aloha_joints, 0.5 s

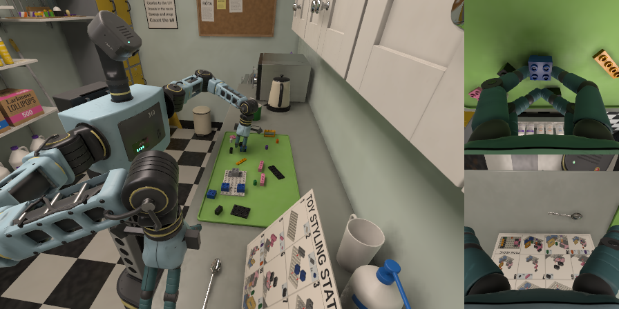R joints 100 66 -81 96 96 -108 -74, 466 -351 222, 0 0 -100, -25 97 0, 112, tips 19 -95 113, 19 94 113, -19 94 113, -19 -94 113. L joints 70 97 -84 119 -89 85 -55, 315 415 32, -17 -4 -98, 23 -97 0, 25, tips 19 19 130, 19 -23 131, -19 -6 126, -19 5 126. Torso joints 729. Base. Camera 646 -520 636, -31 77 -55, 93 37 0
[1.230, 1.689, -1.473, 2.072, -1.550, 1.484, -0.957, 0.23, 0.019, 0.019, 0.130, 0.019, -0.023, 0.131, -0.019, -0.006, 0.126, -0.019, 0.005, 0.126, 1.752, 1.159, -1.407, 1.680, 1.681, -1.885, -1.284, 1.00, 0.019, -0.095, 0.113, 0.019, 0.094, 0.113, -0.019, 0.094, 0.113, -0.019, -0.094, 0.113, 0.729, 0.000, 0.000, 0.000]

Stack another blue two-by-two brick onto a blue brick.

[1.298, 1.491, -1.350, 2.146, -1.529, 1.691, -1.042, 0.09, 0.018, -0.003, 0.121, 0.019, 0.012, 0.114, -0.019, 0.011, 0.117, -0.019, -0.013, 0.116, 1.751, 1.157, -1.408, 1.676, 1.680, -1.884, -1.286, 1.00, 0.019, -0.095, 0.113, 0.019, 0.094, 0.113, -0.019, 0.094, 0.113, -0.019, -0.094, 0.113, 0.728, 0.000, 0.000, 0.000]
